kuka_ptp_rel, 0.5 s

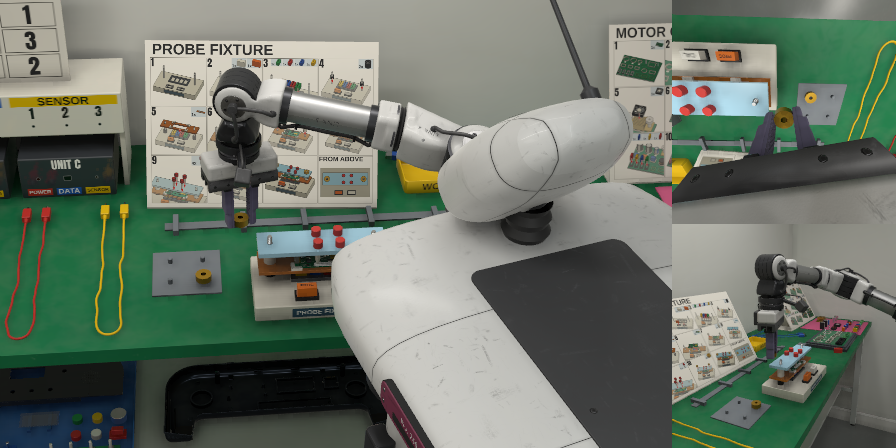R joints 33 109 -81 92 -71 98 -118, 742 144 145, 0 0 -100, 1 100 0, 25. Torso joints 506. Camera -642 568 1205, 74 -32 -60, -37 -93 3

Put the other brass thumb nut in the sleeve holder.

PTP_REL {A1 -4.49, A2 -0.13, A3 -1.67, A4 -4.12, A5 -0.62, A6 -0.58, A7 18.37}
GRIP(21.8)
